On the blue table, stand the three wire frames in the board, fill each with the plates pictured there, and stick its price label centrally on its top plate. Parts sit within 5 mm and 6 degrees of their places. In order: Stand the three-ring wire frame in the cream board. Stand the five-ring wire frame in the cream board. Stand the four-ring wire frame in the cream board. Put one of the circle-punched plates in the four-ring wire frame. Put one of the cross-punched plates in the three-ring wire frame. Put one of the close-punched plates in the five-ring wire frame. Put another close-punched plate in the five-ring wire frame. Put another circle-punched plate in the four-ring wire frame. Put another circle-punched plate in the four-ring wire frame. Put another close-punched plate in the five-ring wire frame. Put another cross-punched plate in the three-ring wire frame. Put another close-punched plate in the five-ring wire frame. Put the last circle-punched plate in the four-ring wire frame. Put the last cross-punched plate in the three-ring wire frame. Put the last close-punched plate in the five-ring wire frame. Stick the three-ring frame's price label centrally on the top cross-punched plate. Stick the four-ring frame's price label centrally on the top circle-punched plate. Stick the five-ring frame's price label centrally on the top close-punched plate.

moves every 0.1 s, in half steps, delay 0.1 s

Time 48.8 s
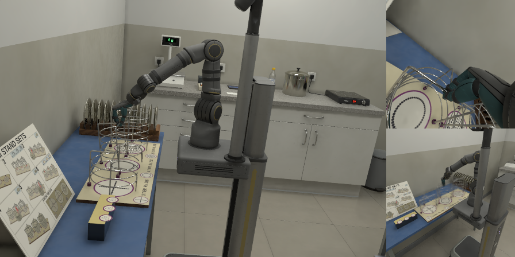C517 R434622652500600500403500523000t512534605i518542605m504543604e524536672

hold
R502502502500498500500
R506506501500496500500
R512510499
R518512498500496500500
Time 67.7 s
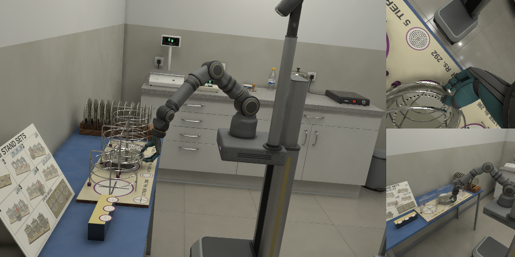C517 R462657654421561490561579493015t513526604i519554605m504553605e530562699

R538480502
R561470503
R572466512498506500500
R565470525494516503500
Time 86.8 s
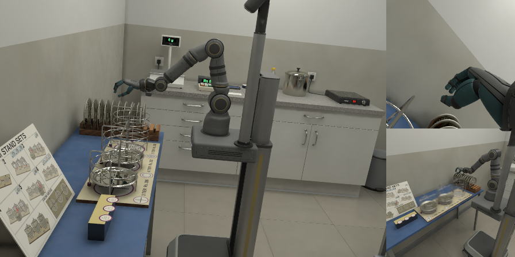C517 R420603718431572499428431499014t513526604i517553605m504553605e531537718

hold
hold
B498496500
B492488500
R500500504 B484476500
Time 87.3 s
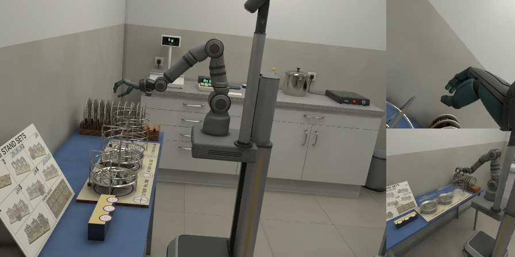C517 R420603718431572499428431499014t513526604i517553605m504553605e531537718

B475465500
B469456500
B465450500
B462445501
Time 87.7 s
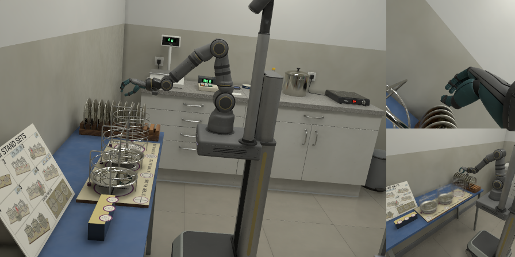C517 R428603731431572499428431499014t513526604i517553605m504553605e540537731

B461443501
B462445500
B465450500
B470457500
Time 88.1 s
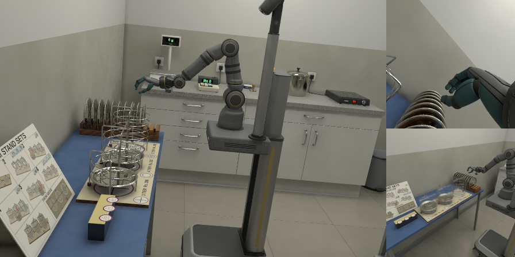C517 R444603753431572499428431499014t513526604i517553605m504553605e555537753

B476465501
B484476500
B492488500
hold
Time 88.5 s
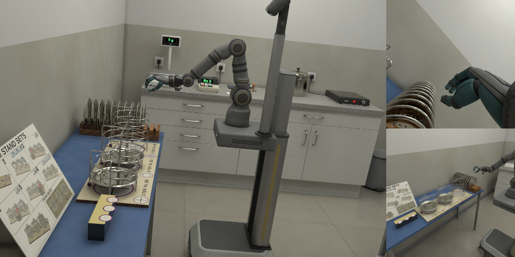C517 R454603768431572499428431499014t513526604i517553605m504553605e564537767

hold
hold
hold
R500540504
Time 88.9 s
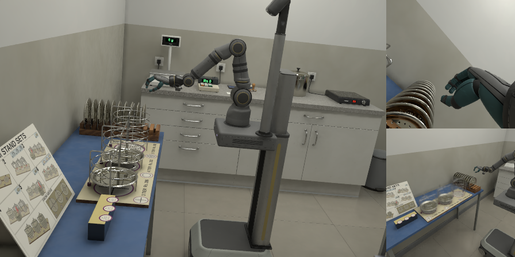C517 R454603768431572499428431499014t513526604i517553605m504553605e565537768

R500578504500500498500
R502608504
R500606504500500500500
R492586503
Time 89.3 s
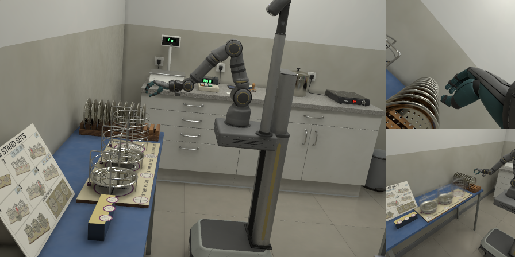C517 R454612768431573499427431499014t513526604i517553605m504553605e558539768

R480564502
R472544501
R472530501t500502500i500499500m500498500
R480520500t500504500i500497500m500496500
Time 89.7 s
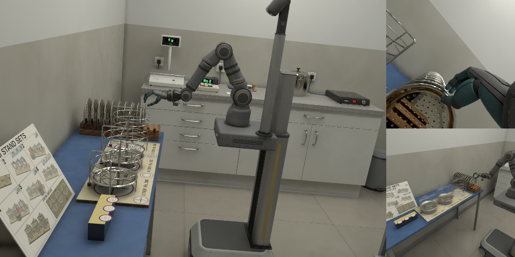C517 R452624768431572499428431499014t513526604i517553605m504553605e547544767

Rt500504500
Rt500504500i500497500m500496500
Rt500504500i500496500m500496500
Rt500504500m500496500
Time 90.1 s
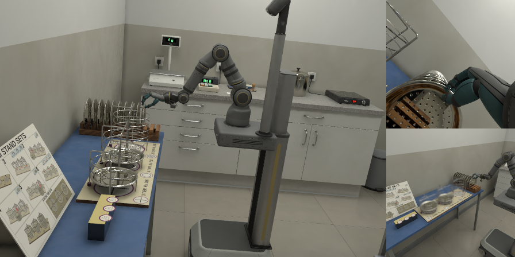C517 R449627768431572499428431499007t513530604i517550605m504549605e543546767

Rt500504500i500496500m500496500
R498500502t500499500i500496500m499500500
Rt500503499i500499500
Rt501510497i500496498m500498499
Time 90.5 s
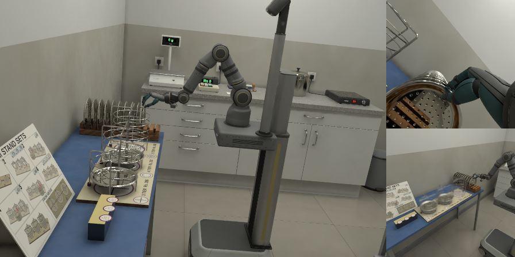C517 R449627768431572499428431499002t513531605i517546606m503546605e543546767

Rt502517494i500492496m501495498
R500494500t502517493i499490495m501494497
R500482500i499489495m500494497
R500460500i499490496
R500438502
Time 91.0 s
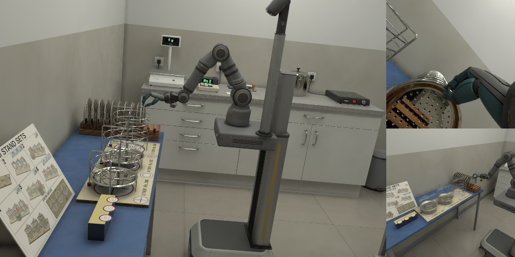C517 R449626768431572499428431499000t513534604i517546605m503546605e544546767

R500418502
R500408502
R506414495504500498500
R516432482509496493500
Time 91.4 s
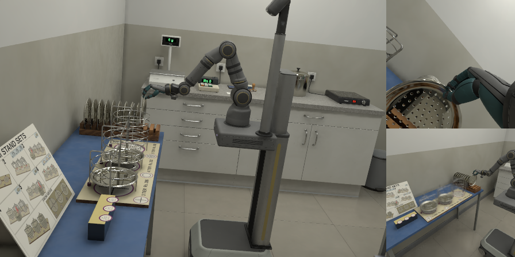C517 R449614768431572499428431499000t513534604i517546605m503545605e552541768

R527452467519490488500
R533470452528482485500
R536486440538474482500
R538500427546468481500
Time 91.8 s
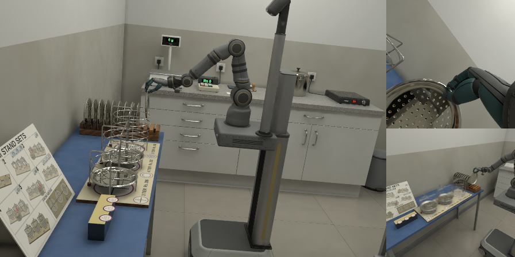C517 R453606763435576503424436487000t513534604i517546605m503545605e563538768

R543512419552462478500
R549522412556456480500
R554532407560450479500
R560542405562444479500
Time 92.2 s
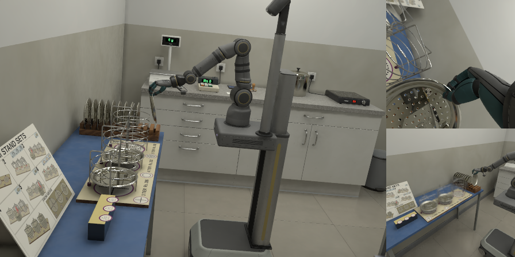C517 R461608750442581513424453455000t513534604i517546605m503545604e570536767

R568550404564440479500
R574558407566436479500
R581562411568432480500
R585568414568430482500
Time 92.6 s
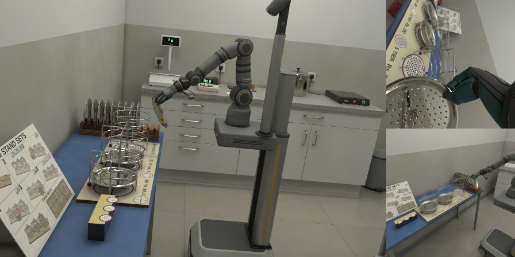C517 R472616736445580524441484420000t514534604i517546605m503545604e572536766

R590572422569426484500
R593576427569424486500
R596578437569420486500t500516493i500489495m501497499
R595576445567418487500
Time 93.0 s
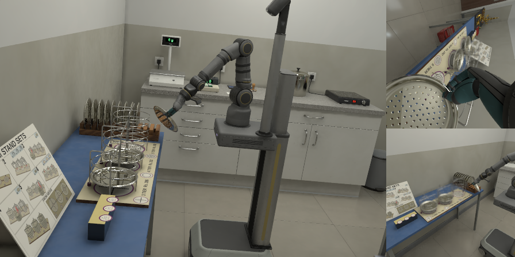C517 R486627723440574531478523405000t514534604i517546605m503544604e571536764

R594574455565416487500
R589570464563416489500
R581566471559416491500
R572560480558418494500e474510467
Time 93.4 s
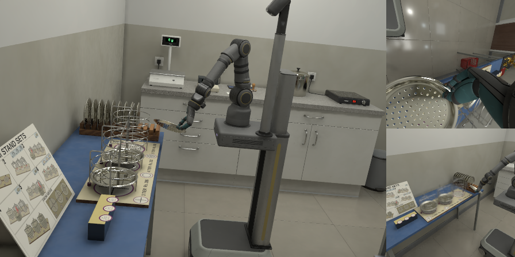C517 R500639716430566527522556420000t514534604i519545605m504545605e568537761

R561554485554420494500
R549546489550424496500
R535540492546428497500
R523532493542432499500
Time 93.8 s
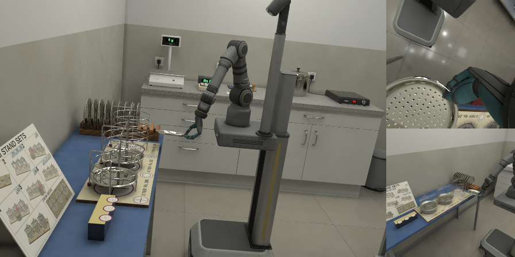C517 R510648713423562513552574457000t514534604i519545604m504545605e563539756

R511526495536440500500
R500520496530448501500
R490514497524458501500i498491497m500495498
R482508498518470502500
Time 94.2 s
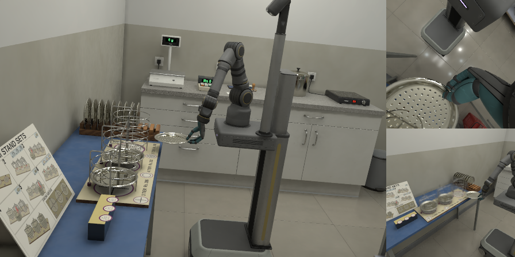C517 R512652711421561500561579492000t513534604i518545604m504545605e559541752

R480502498510482503500
hold
R492500501502496502500
hold
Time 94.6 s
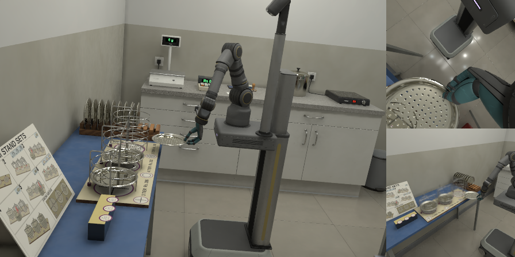C517 R509653710420560495560580504000t513534604i517545605m504545605e556542750

hold
R500498502
hold
R498496502498494500500
R494496503498488498500
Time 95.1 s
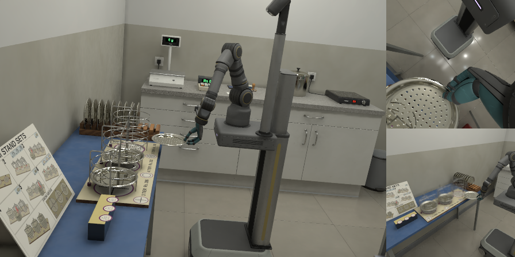C517 R509653710420560495560580504000t513534604i517545605m504545605e556542750

R474496503
R448498502
R409498500
R379500501
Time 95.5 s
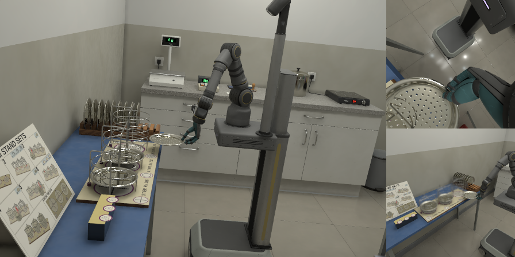C517 R505653710421561490561579507000t513534604i517545605m504545605e555543751

R357498502
R351498502
R357498500
R371498500
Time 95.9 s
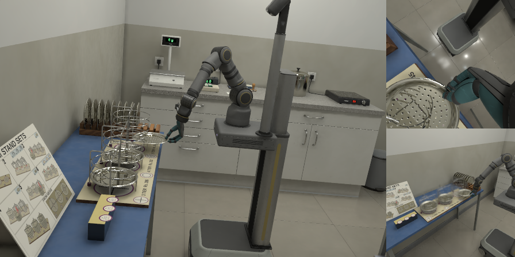C517 R483653710422561490561579507000t513534604i517545605m504545605e544548752

R392500502
R414502502
R436506501
R456512501
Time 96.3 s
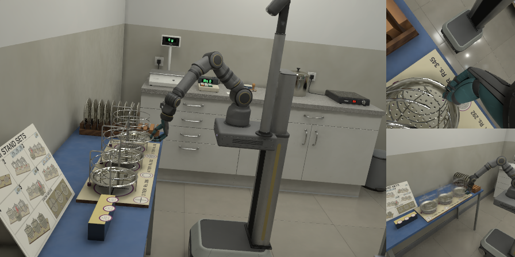C517 R465653710422561490561579507000t513534604i517545605m504545605e533556753

R472516501
R484520502500498500500t499513495i500492497m500497498
R492514501t500504499i500497499m500499500
R496510500t500499500i500501500m500501500
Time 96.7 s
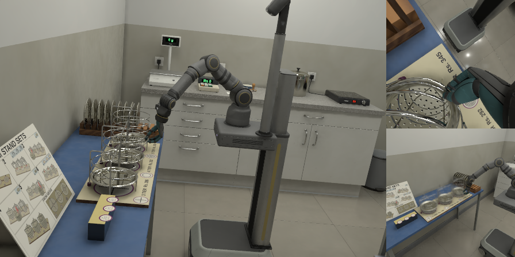C517 R461656710422561490561579507000t513533604i517545605m503545605e530561752

Rt500499500i500502500m500502500
Rt500499500i500502500m500502500
Rt500498500i500502500m500503500
Rt500494499i500505500m500506500
Rt500495500
